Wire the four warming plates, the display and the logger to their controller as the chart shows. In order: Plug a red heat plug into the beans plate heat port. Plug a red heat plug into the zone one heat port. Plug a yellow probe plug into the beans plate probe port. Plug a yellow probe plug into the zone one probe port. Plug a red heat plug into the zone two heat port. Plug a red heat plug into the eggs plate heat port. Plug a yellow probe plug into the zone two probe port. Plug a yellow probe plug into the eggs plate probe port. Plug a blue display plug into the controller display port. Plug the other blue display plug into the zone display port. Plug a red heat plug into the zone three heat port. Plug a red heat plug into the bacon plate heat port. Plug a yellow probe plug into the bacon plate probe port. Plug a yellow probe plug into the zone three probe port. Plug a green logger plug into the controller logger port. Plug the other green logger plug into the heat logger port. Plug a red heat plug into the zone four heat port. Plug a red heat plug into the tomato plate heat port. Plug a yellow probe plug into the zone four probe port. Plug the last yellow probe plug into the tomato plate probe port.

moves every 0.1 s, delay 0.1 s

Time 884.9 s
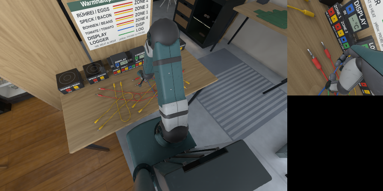C561 R498685395525595518440500580013t517527606i517567608m506543574e513552332 E480560

R500500500
hold
R499501500t500504500i500496500
R497507498t500504499i501496498m500500499
R495514496500499500500t500504500i500497500m500501500
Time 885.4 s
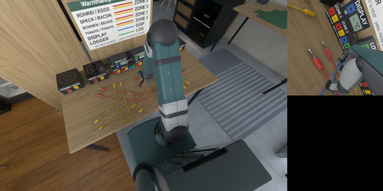C561 R497687395525595519440500580009t517529606i518564607m506543574e513553333 E480560

R495518496500498500500t501504499i501495498m500500499
R496518497t500501501i500500501m500500501
R498516498t501504498i501495498m500500499
R499514499t500499501i500502501m500500501
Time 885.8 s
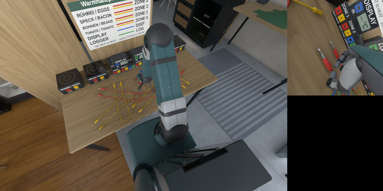C561 R496693394524595519439500579005t518532606i518562607m506543574e511558337 E480560

R496510497500499500500t500498501
R492504495500498500500m500500501
R490503493500497500500i499502502
R491503494i499502502
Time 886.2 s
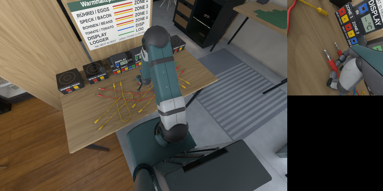C561 R492696392524595520437499577006t517532606i518562606m506544574e508561339 E480560

R495504496499499500500
R500504499t501501501i500501502
Rt501506498i501495499m500500498
Rt502513494i502489495m500500497
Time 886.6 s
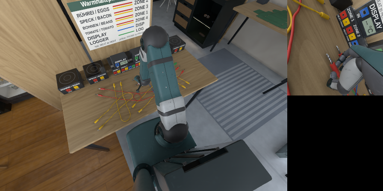C561 R491696392523595520436499577005t517533606i518561607m506544574e508560339 E480560

Rt502517491i503484492m500500497
Rt502512494i502489495m500500497
Rt502511495m500500497
Ri502490496m500500497
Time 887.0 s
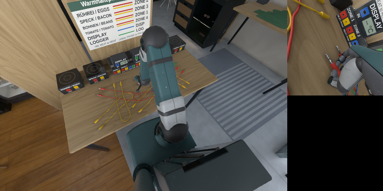C561 R491696392523595520436499577000t518537604i518559605m506544570e508561339 E480560

R501503499497504502500t501509496m500500497
R502503499495509506500t500507497i501492497m500500497
R502503499493516510500t501506497i501493498m500500497
R502503499491521514500t501505497i501494498m500500497
